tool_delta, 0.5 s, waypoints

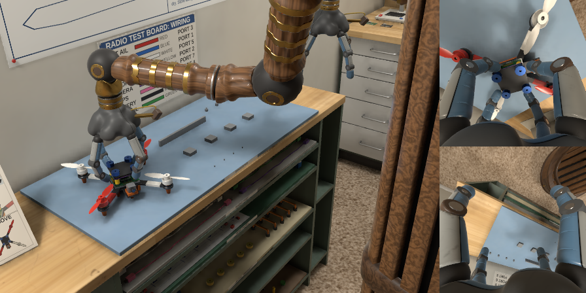R 324 537 1479, 0 100 0, -83 0 -55, 195, tips 0 -110 179, 109 0 179, 0 109 179, -109 0 179. L -285 657 1073, 0 100 0, 80 0 -60, 86, tips 0 53 179, 49 1 178, 0 -53 179, -53 0 179. Base. Camera 1598, -2 49 87, 100 3 0

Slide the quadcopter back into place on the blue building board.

R500500500 L505501500500500519504t500502500i505499501m500498500r498500500 B500500500
